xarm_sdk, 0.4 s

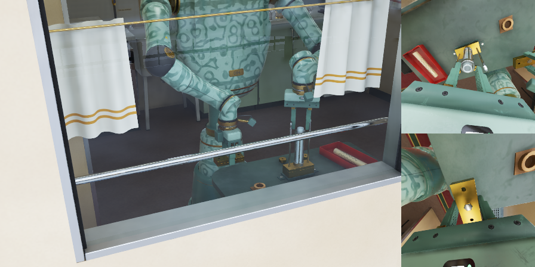R 276 -104 60, 0 1 -100, 100 -8 0, 44. L 401 103 189, -2 1 -100, -59 -81 0, 34. Base. Camera 1544 -742 778, -84 36 -40, 40 91 -4
right.set_servo_cartesian([276.1, -104.1, 59.5, 179.9, -0.5, 85.7])
right.set_gripper_position(339)
left.set_servo_cartesian([401.2, 103.1, 189.5, 179.8, 1.3, -36.4])
left.set_gripper_position(264)
base.move(0.0, 0.0, 0.0)

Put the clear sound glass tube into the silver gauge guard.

right.set_servo_cartesian([311.8, -43.9, 131.3, 179.9, -0.5, 85.8])
right.set_gripper_position(259)
left.set_servo_cartesian([394.6, 112.6, 233.7, 179.8, 1.2, -36.0])
left.set_gripper_position(287)
base.move(0.0, 0.1, 0.0)
